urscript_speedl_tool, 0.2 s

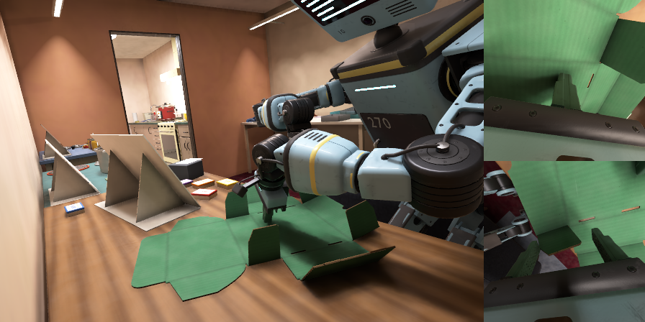R 157 249 797, 1 100 0, -97 1 -23, 88. L 35 305 691, -10 91 41, -21 -42 88, 0. Base. Camera 321, -2 21 98, 99 11 0

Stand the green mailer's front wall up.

speedl(in_tool([-0.002, 0.108, -0.056, 0.00, 0.00, -0.02]), a=5) # right
rq_move(55) # right
speedl(in_tool([0.000, 0.000, 0.000, 0.00, 0.00, 0.00]), a=5) # left
rq_move(254) # left
set_base([0.000, 0.000, 0.00])
